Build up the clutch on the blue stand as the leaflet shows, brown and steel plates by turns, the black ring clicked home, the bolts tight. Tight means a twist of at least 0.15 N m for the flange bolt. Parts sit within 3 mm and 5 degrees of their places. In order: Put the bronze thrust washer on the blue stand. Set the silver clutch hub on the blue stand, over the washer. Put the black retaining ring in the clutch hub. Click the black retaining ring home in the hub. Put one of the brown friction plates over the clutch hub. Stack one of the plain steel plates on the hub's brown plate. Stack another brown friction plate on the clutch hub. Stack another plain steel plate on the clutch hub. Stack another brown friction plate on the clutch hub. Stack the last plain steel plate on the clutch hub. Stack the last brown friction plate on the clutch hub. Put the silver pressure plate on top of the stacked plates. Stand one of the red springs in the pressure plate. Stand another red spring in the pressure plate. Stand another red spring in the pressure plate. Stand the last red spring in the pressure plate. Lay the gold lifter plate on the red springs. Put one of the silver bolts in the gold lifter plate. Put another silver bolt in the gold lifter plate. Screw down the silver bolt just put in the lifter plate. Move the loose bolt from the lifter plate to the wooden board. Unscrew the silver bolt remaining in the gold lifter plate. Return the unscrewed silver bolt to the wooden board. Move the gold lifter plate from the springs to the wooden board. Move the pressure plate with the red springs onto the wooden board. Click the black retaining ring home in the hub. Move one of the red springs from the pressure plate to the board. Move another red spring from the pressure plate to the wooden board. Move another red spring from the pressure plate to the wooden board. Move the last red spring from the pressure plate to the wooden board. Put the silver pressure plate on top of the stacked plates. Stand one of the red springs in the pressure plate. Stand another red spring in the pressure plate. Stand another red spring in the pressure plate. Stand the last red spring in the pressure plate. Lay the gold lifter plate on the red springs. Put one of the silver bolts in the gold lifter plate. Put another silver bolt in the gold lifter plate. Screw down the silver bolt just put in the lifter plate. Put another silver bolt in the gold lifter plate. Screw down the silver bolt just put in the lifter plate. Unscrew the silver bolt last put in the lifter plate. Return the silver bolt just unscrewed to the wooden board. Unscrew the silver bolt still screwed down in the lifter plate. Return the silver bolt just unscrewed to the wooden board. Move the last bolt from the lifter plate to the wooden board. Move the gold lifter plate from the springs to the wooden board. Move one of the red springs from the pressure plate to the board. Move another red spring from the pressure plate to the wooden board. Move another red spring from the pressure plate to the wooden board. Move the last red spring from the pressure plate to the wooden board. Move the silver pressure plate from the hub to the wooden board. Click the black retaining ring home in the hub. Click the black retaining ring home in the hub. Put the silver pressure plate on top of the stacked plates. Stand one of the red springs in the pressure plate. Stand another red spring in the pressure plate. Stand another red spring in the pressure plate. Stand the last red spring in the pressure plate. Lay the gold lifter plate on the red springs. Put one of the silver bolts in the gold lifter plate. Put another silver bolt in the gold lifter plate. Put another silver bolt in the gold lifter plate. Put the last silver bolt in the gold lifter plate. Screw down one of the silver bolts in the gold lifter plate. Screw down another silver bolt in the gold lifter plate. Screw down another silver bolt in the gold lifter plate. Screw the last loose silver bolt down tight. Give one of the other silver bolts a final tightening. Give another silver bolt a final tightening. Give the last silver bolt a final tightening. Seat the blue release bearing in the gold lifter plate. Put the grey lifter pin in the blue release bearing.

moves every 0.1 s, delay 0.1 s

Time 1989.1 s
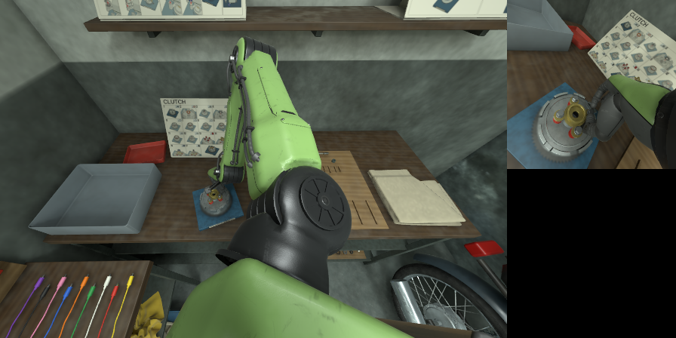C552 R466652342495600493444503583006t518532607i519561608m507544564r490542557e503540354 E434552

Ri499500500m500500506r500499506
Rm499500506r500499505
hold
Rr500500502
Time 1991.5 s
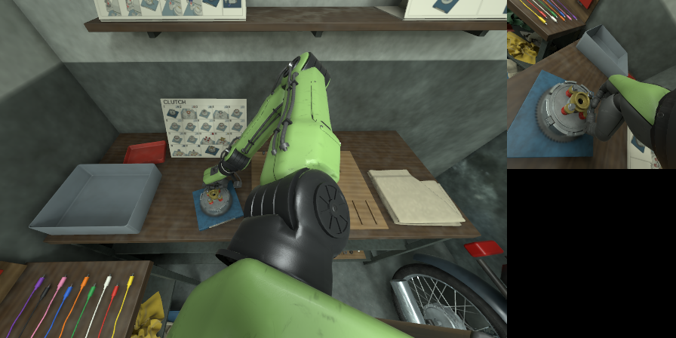C552 R465652342502599513400502497005t518532606i518562608m506544574r490540566e534548354 E434552

R500500500t500504500i500495500
Rt500505500
Ri501494499
Ri501494499
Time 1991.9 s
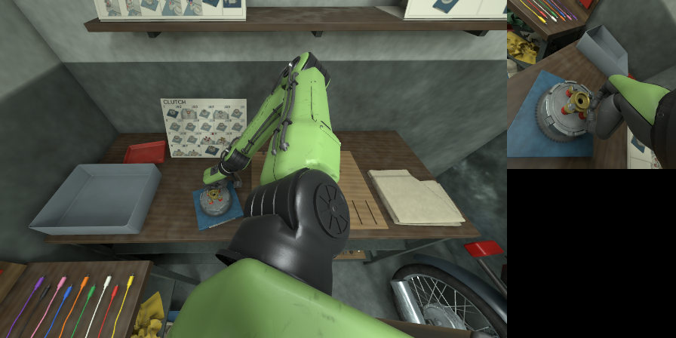C552 R465652343502599513400502497000t518536606i518558608m506544574r490540566e534548354 E434552

Rt500497500i500499500
Rt500500498i500497498m500500499
Rt501504496i501495496m500500497r500500497
Rt501506496i502493495
Rt501506497m500500497r500500497
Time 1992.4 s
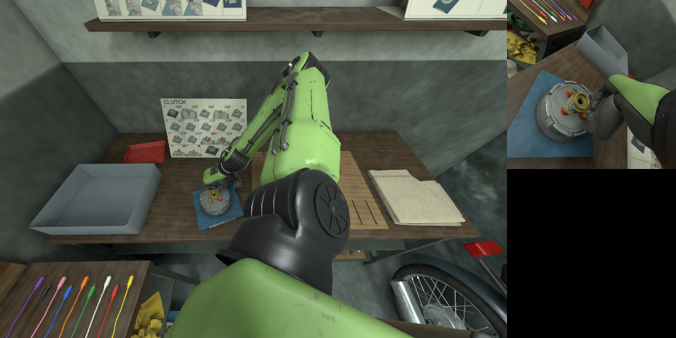C552 R465652343502599513400502497000t518535606i519556608m506544573r490540565e534548354 E434552

R500500499t500507497i501492496m500500497r500500497
Rm500500497
Rm500500497r500500497
R500500499500501500500m500500497r500500497
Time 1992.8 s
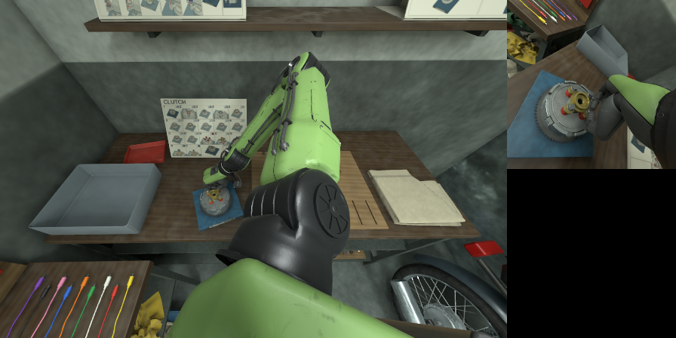C552 R465652343502599513400502497000t518535606i519556608m506544569r490541561e534548354 E434552

R500500500497506501500
R500501500494512502500m500500497r500501497
R501501501493515502500
R501500500493516501500
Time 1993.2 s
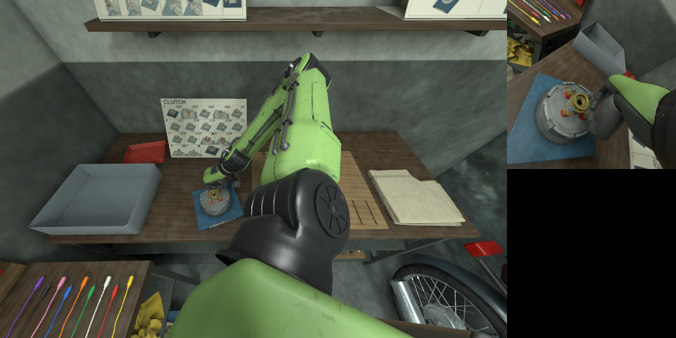C552 R465652342501600508400501506000t517535606i519556608m506544566r490541558e535549354 E434552

R501500500493516501500t501507497m500501498r500501499
R501500501494515500500
R501500500495515498500
R501500500497516496500
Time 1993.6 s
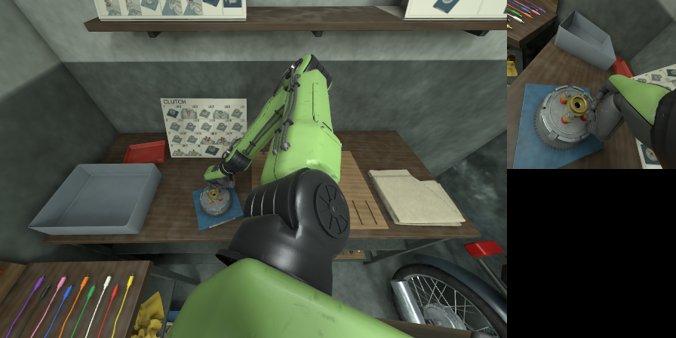C552 R466652342500600498404501529000t518535606i519556608m506545563r490542556e535549354 E434552

R500500500499516495500
R500500499501515496500
R500500499502515497500
R501500499503516499500
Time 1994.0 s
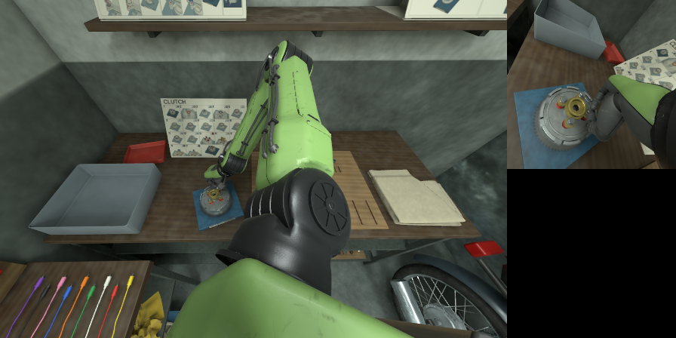C552 R466652342505600495414507551000t518535606i519556608m506545563r490542556e522542355 E434552

R501500500503516501500
R501500499503516502500
R501500500500515504500
R501501500497515506500
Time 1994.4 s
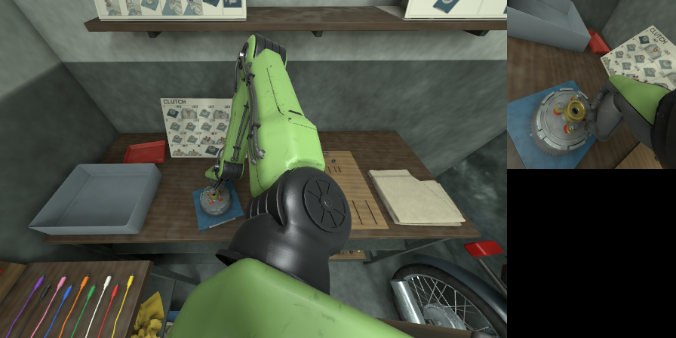C552 R466652343504600498429504570000t518535606i519556608m506545563r490542556e506539355 E434552

R502501500495515506500
R502501500494514506500t500506497i501494497r500501500
R501501500496509504500t500502499i500498499r500501500
Rt500499500i500501500r500499500
